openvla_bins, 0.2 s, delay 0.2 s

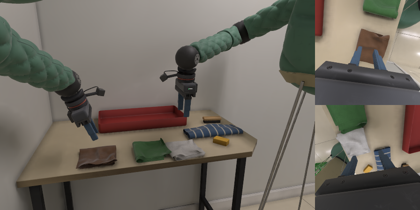R 104 21 882, -3 93 35, -22 -35 91, 64. L -228 103 795, 29 83 47, 24 41 -88, 33. Base. Camera 417, 0 -96 -28

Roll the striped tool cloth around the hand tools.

146 130 142 126 128 128 161 129 126 137 125 132 120 89 128 128 128
